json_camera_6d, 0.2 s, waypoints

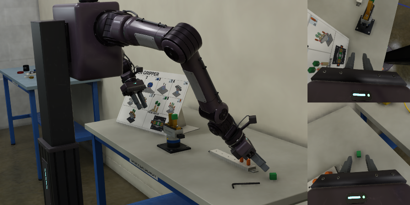R 372 212 1559, 72 68 14, -2 22 -97, 42. L -54 16 2105, 43 87 -23, -73 18 -66, 24. Base. Camera 621, -5 -97 -22
{"right": {"position": [0.372, 0.212, 1.559], "rotation": [0.691, -0.700, -0.177, -0.024, 0.223, -0.975], "gripper": 0.042}, "left": {"position": [-0.054, 0.016, 2.105], "rotation": [0.535, -0.454, -0.712, -0.728, 0.180, -0.661], "gripper": 0.024}, "base": [0.000, 0.000, 0.000]}

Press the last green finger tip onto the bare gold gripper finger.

{"right": {"position": [0.386, 0.225, 1.563], "rotation": [0.692, -0.697, -0.189, -0.042, 0.223, -0.974], "gripper": 0.042}, "left": {"position": [-0.054, 0.016, 2.105], "rotation": [0.535, -0.454, -0.712, -0.728, 0.179, -0.662], "gripper": 0.024}, "base": [0.000, 0.000, 0.000]}
